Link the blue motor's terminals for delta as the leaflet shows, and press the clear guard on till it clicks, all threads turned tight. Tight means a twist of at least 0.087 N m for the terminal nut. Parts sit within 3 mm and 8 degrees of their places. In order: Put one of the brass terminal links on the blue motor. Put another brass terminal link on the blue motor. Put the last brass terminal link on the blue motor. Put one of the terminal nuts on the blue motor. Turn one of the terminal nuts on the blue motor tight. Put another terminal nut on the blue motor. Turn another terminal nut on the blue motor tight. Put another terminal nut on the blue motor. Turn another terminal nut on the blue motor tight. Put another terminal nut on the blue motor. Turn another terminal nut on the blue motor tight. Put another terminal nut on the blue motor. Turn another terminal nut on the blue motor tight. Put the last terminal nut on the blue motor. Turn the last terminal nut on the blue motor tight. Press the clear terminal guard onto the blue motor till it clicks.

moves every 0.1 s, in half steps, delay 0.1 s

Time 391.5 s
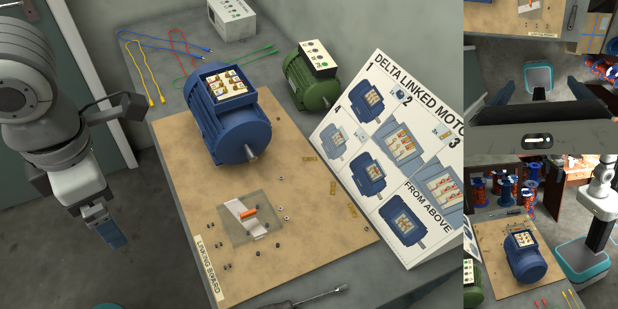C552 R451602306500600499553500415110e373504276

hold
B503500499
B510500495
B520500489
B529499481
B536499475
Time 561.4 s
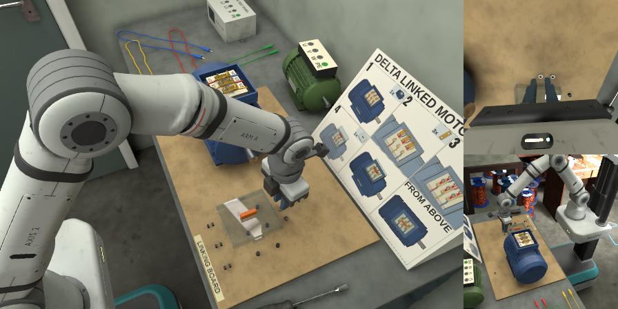C552 R520680352500600500552500414016e455564318

R500512500500506500500
R500508500
hold
hold
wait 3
R500502500500502500500
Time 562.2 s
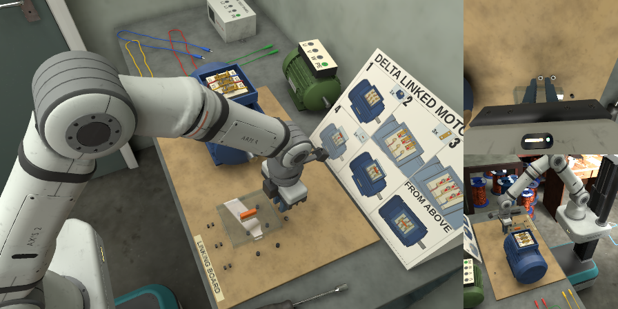C552 R520682351500600500550500413016e456565319

R500508500
R500510500
R500512500
R500512500
R500512500
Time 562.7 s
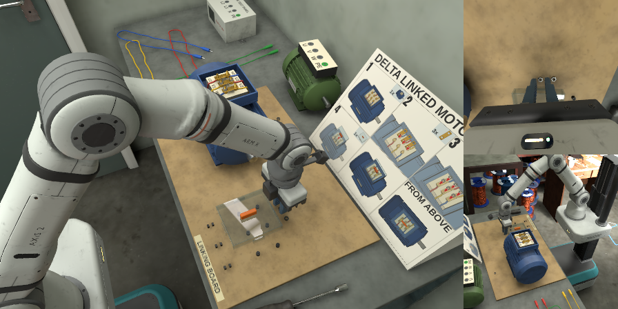C552 R520684352500600500549500413016e457566319

R500510500
R500508500
R500506500
R500504500
R500504500
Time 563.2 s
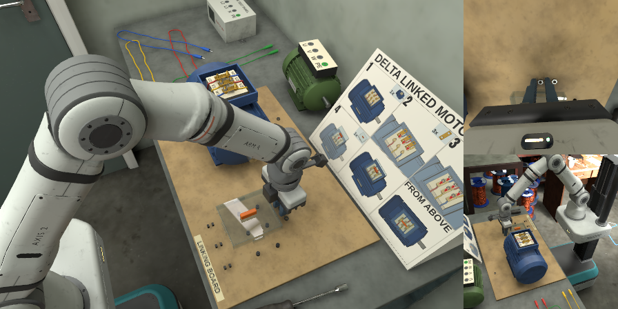C552 R520687352500600500549500413016e458567320

R500504500
R500506500
hold
R500500500
hold
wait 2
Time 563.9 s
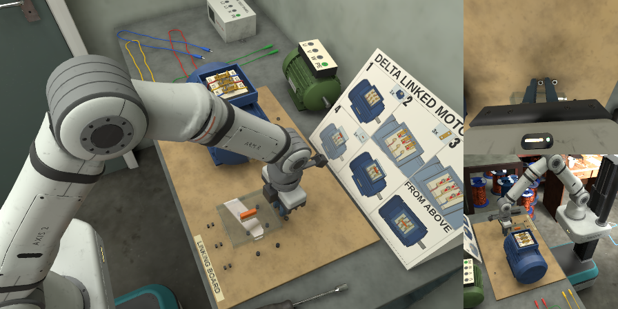C552 R521687352500600500549500413016e458567320

hold
hold
R500500500500500500484
hold
hold
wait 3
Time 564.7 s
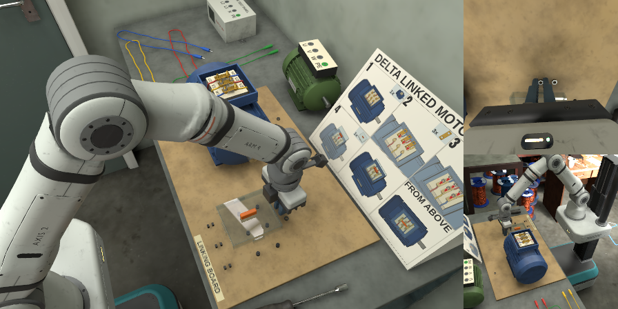C552 R521687352500600500549500413009e458567320

R498494500
R498484500
R500472500
R502466500
R500462500
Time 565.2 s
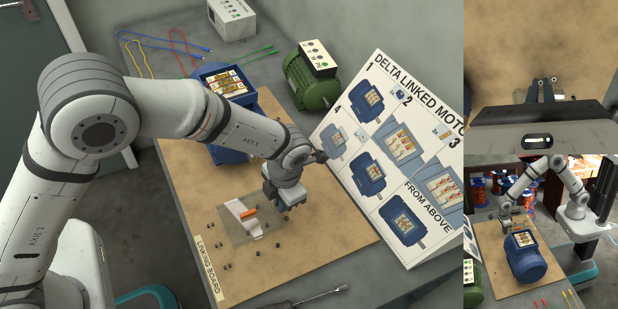C552 R521682352500600500549500413009e456565319

R498454500
R498446500
R500442500
R500442500
R500442500
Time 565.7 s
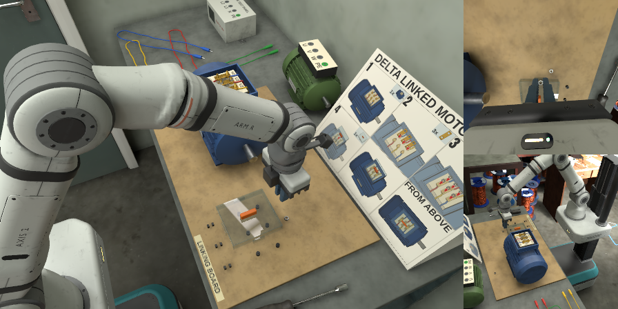C552 R520669352500600500549500413009e451560316

R498440502
R496440506
R495442510500494500500
R491446515500480500500
R490448523500462500500
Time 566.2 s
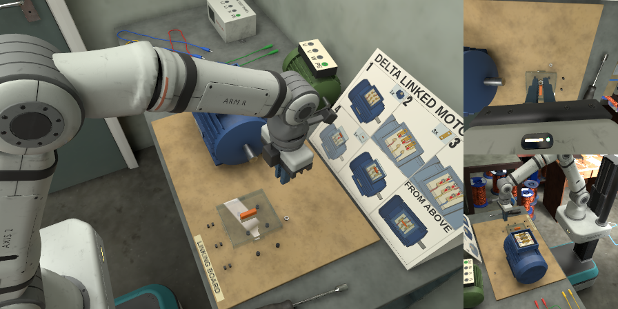C552 R519651354500600500555500416009e444555314

R486452529500438500500
R482456535500420500500
R479462540500412500500
R479468544500410500500
R477474548500410500500
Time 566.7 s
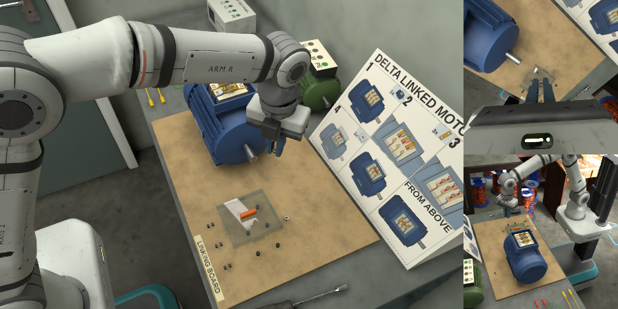C552 R515640364500600500597500474009e440554316

R475476550500410498500
R475480550500410498500
R475480550500410500500
R476482552500410500500
R476482552500408500500
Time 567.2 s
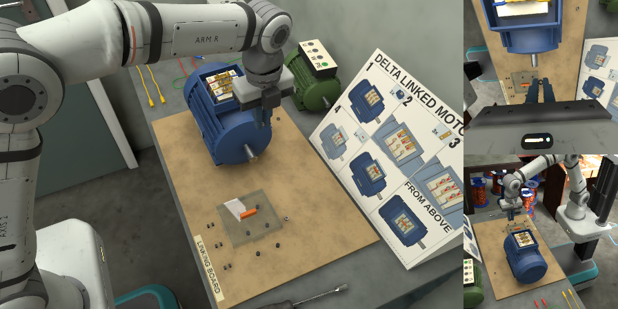C552 R509635376500600500587500549009e438554320

R475482550500408500500
R475482550502410500500
R475482550502410500500
R473482550500410500500
R474484552500410500500
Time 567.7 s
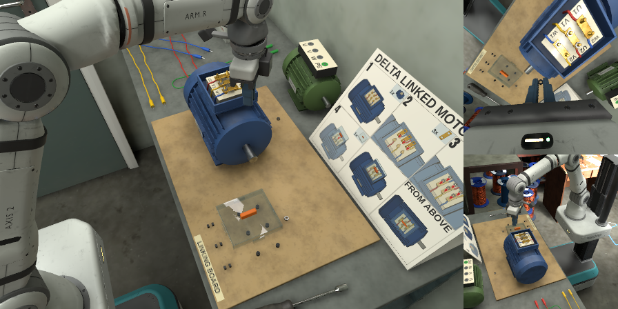C552 R501629392500600500510500599009e436556327

R475486550500414500500
R479490546502422500500
R481496539502438500500
R484500531500462500500
R488504523500482500500
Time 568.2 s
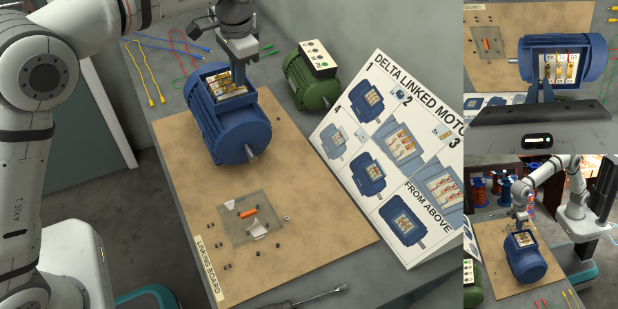C552 R496627403500600500451500587009e436559332

R493510515
R496508506
R498506502
hold
R500502500
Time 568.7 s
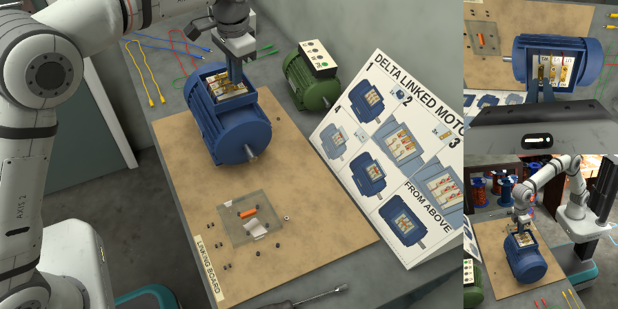C552 R495629406500600500447500585009e436560335

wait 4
R500500500
R500504500
R502506500
R500508500
R500508500
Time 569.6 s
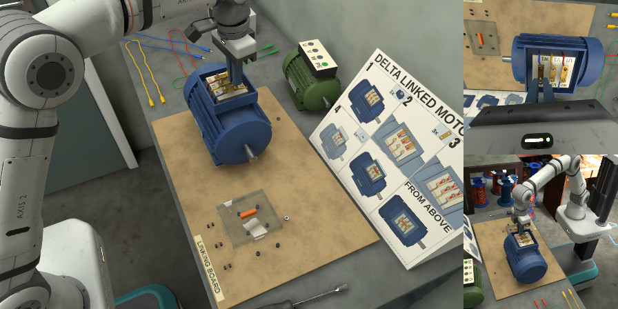C552 R495631406500600500447500585009e436560335

R500508500
R500506500
R500504500
R500504500
R500504500
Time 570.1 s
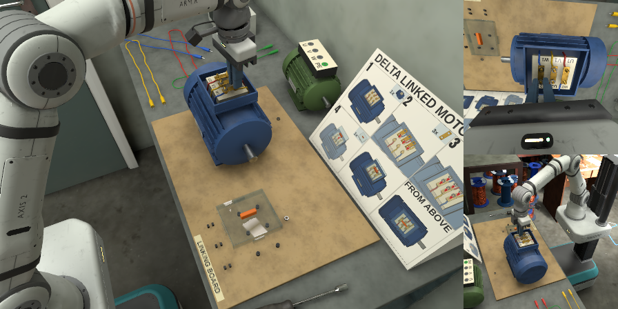C552 R495632406500600500447500585009e436560335

R500500500
hold
hold
hold
hold
hold
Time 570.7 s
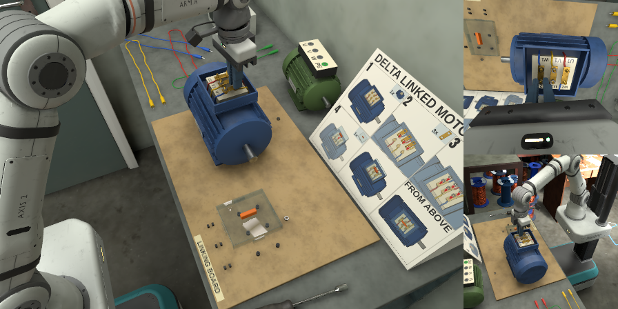C552 R495633406500600500447500585009e436560335

R500500498500550500500
R500500498500598500500
R500500500500614500500
R500500500500616500500
R500500500500616502500
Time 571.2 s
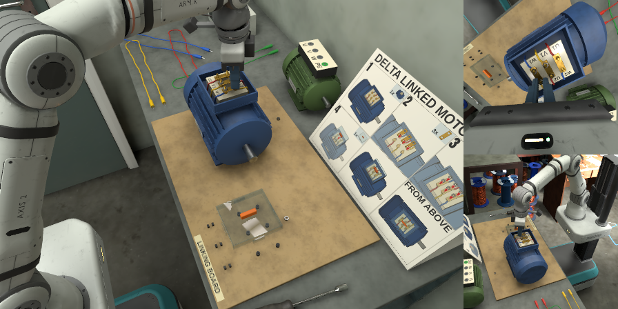C552 R495633406500600500525500597009e436560335

R500500500500614502500
R500500500500616500500
R500500502500616500500
R500500502500616502500
R500500502500616502500
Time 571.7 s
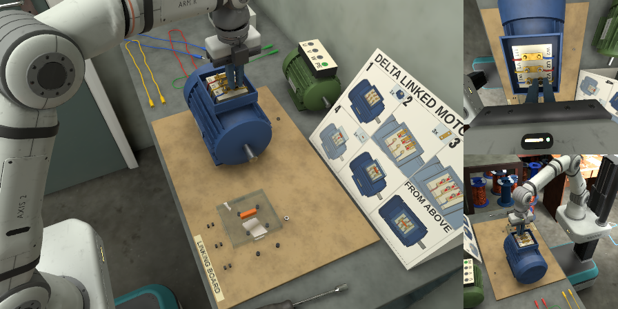C552 R495633405500600499594500533009e436560335

R500500502500616500500
R502500502502616500500
R502500502502616500500
R502500502500616500500
R502500502500616500500
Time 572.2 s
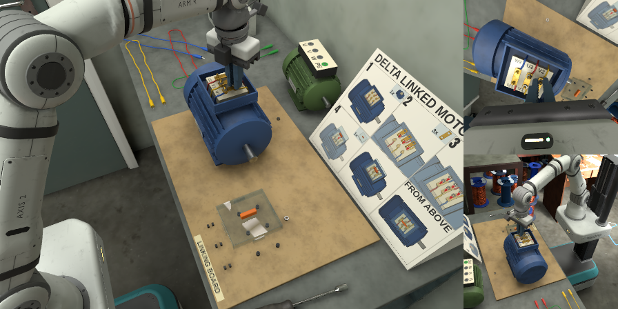C552 R495633405500600499564500423009e436560335

R502500502502616500500
R504500502502614500500
R504500500500614502500
R504500500500616500500
R504500500500616500500
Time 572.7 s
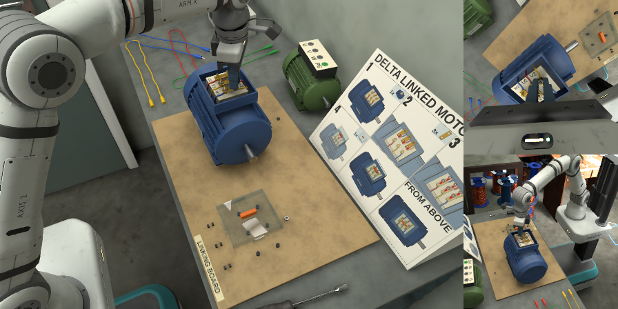C552 R495633406499600500461500408009e436560335

R504500500500616500500
R504500498500616500500
R502500498500616500500
R502500498500616500500
R502500498500616500500
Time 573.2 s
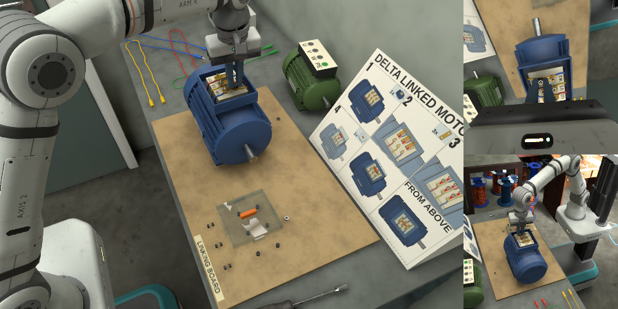C552 R495633406500600500402500482009e436560335

R502500498500608500500
R502500498500568500500
hold
hold
R500500498498500500500
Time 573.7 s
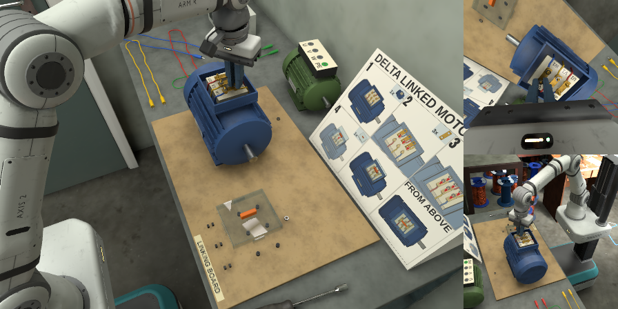C552 R495633406500600501410500544009e436560335

hold
hold
R500500498500500500510
R500500498500500500505
hold
hold
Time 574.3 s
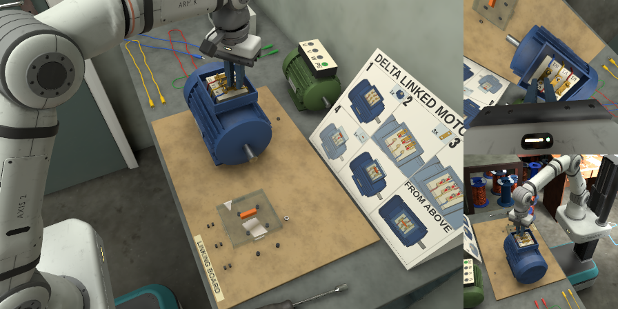C552 R495633406500600500410500544017e436560335

hold
hold
R500500500500492500500
R500500500500450500500
R500498500500408500500
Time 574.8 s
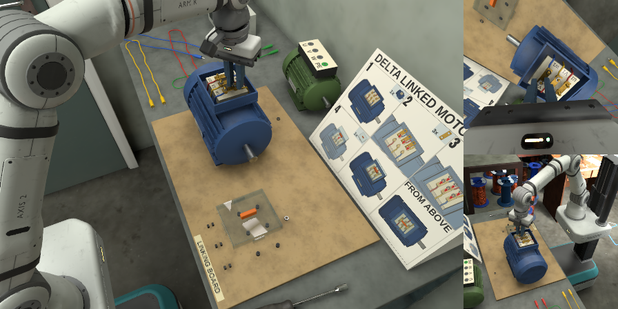C552 R495633406500600500409500542014e436560335

R500498500500390500500
R500500500500386498500
R500500500500384498500
R500498500500384500500
R500500500500386500500
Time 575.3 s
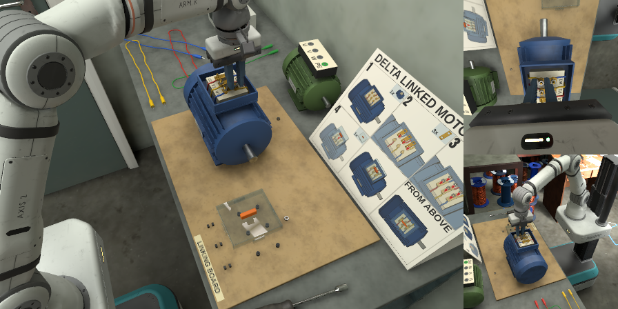C552 R495633406500600500415500447014e436560335

R500500500500386500500
R498498500500384498500
R500498500500384498500
R500500498500386500500
R500500500500386500500
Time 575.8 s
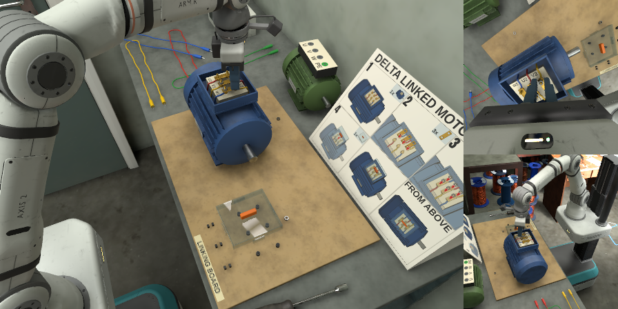C552 R495633406500600500519500402014e436560335

R500500500500386498500
R500498500500384498500
R500498500500384500500
R500500500500386500500
R500500500500386498500
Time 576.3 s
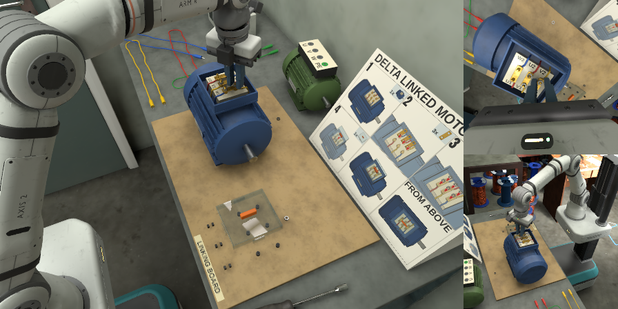C552 R495633406500600500596500471014e437560335

R500500498500384498500
R500500500500384498500
R500498500500386498500
R498498500500386500500
R498498500500386500500
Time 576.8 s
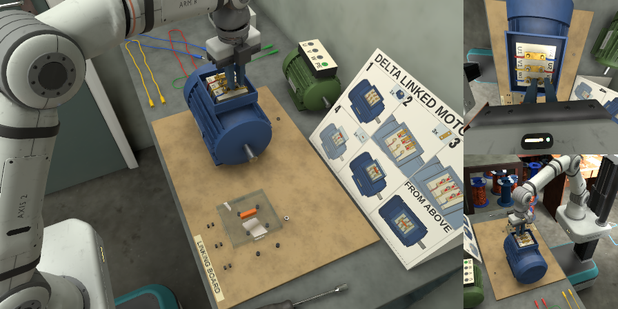C552 R495632406500600500570500572014e436560335

R500500500500386498500
R500500500500392498500
R500500500500432500500
hold
hold
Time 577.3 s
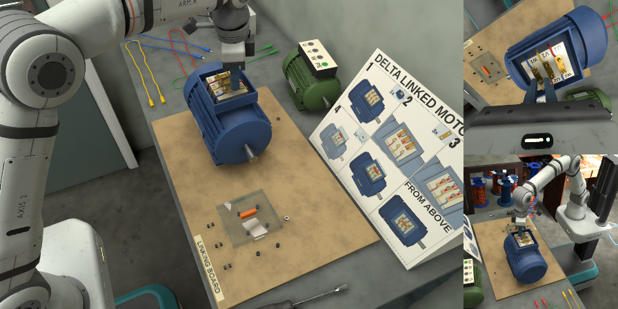C552 R495633406500600500494500600014e436560335

hold
R500498500500500500486
hold
hold
R500500500
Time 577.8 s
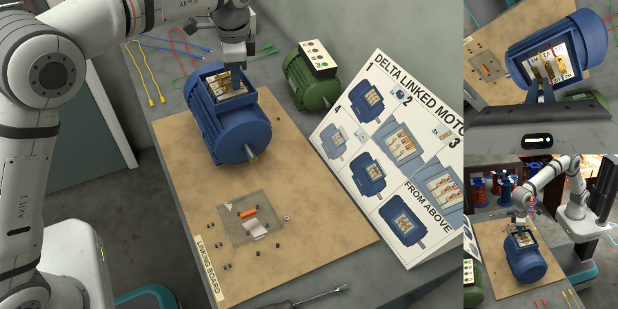C552 R495632406500600500493500600009e436560335

R500500500500526500500
R500500500500572500500
R500500500500604500500
R500500500502614500500
R500500500502614500500
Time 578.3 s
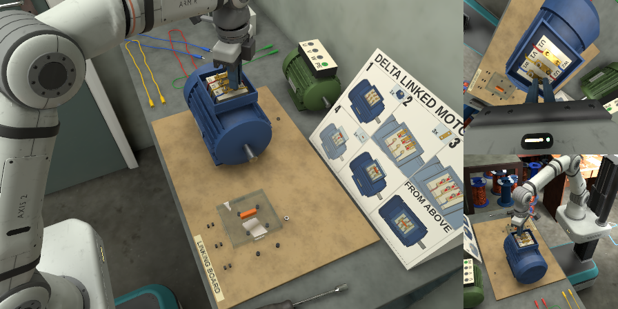C552 R495633406500600500548500588009e436560335

R500500500500614502500
R500500502500616502500
R500500502500616500500
R500500502500614500500
R500500502500614500500
